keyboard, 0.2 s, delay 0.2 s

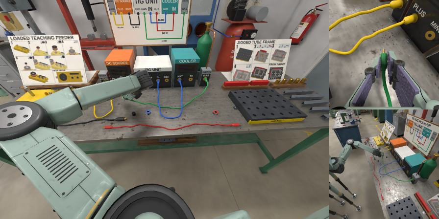R -229 434 552, -56 69 45, 45 -20 87, 14. Base. Camera 500, 0 70 72, 100 0 0

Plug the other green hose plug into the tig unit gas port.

> d7 r16 w6 k1 e8 j1 x14
